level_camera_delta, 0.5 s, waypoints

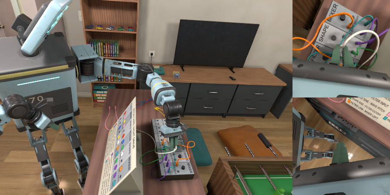R -376 595 609, 33 85 41, 77 0 -63, 0. L 183 697 604, 12 91 -39, -95 0 -30, 9. Base. Camera 781, 4 55 83, 100 -7 0

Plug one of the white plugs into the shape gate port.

R500500500500500500501 L502503500500500500491 B500500500
